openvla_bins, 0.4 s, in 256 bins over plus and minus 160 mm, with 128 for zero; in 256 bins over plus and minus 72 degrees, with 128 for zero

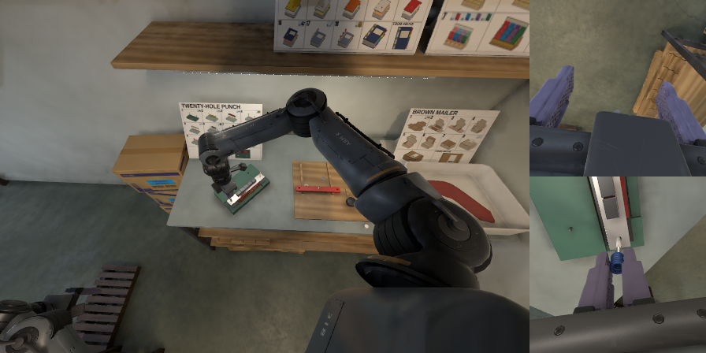R -156 73 760, 0 53 85, 70 60 -38, 15. L -537 407 529, 0 53 85, 0 -85 53, 94. Base. Camera 815, 0 -53 -85

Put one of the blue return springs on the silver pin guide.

128 132 134 128 128 128 1 128 128 128 128 128 128 255 128 128 128
